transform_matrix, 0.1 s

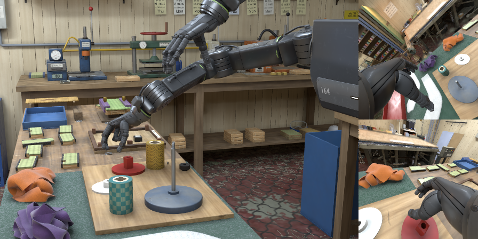R 636 -351 89, 37 29 -88, 62 -79 0, 39, tips 13 14 104, 20 65 105, 5 65 105, -8 34 56, -18 33 50. L 522 -15 351, 0 0 -100, -100 0 0, 81, tips 13 10 103, 18 -89 104, 3 -90 105, -11 -90 102, -24 -88 86. Base. Camera 852 909 459, -31 -92 -22, -95 32 0
right matrix: 0.692 0.618 0.373 0.636 0.544 -0.787 0.292 -0.351 0.474 0.001 -0.881 0.089; gripper: 0.039; thumb: 0.013 0.014 0.104; index: 0.020 0.065 0.105; middle: 0.005 0.065 0.105; ring: -0.008 0.034 0.056; little: -0.018 0.033 0.050
left matrix: 0.000 -1.000 -0.002 0.522 -1.000 0.000 0.002 -0.015 -0.002 0.002 -1.000 0.351; gripper: 0.081; thumb: 0.013 0.010 0.103; index: 0.018 -0.089 0.104; middle: 0.003 -0.090 0.105; ring: -0.011 -0.090 0.102; little: -0.024 -0.088 0.086
base: 0.000 0.000 0.000

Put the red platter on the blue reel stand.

right matrix: 0.570 0.762 0.307 0.629 0.671 -0.648 0.361 -0.350 0.474 0.000 -0.881 0.089; thumb: 0.013 0.013 0.104; ring: -0.009 0.034 0.056
